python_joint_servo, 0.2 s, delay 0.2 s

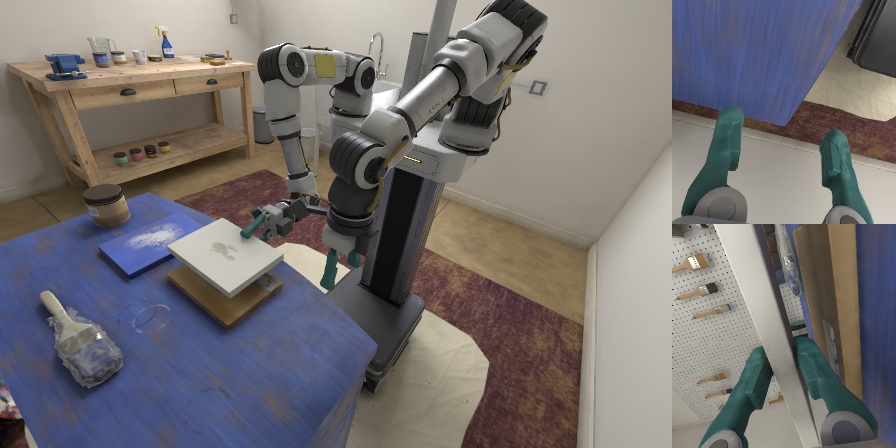R joints 7 76 19 108 -1 -88 72, 543 -100 916, 100 0 -8, -8 0 -100, 15. L joints 18 52 30 80 -30 53 -71, 563 160 999, 5 0 -100, -100 0 -5, 60. Torso joints 740. Camera 892 350 1357, -69 -44 -57, -59 80 9
right.servo_j([0.116, 1.333, 0.328, 1.879, -0.012, -1.537, 1.256])
right.gripper.move(0.015)
left.servo_j([0.308, 0.904, 0.522, 1.392, -0.519, 0.929, -1.233])
left.gripper.move(0.060)
torso.move(0.740)

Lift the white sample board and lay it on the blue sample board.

right.servo_j([0.245, 1.281, 0.192, 1.937, -0.172, -1.531, 1.381])
right.gripper.move(0.000)
left.servo_j([0.309, 0.904, 0.522, 1.393, -0.519, 0.928, -1.232])
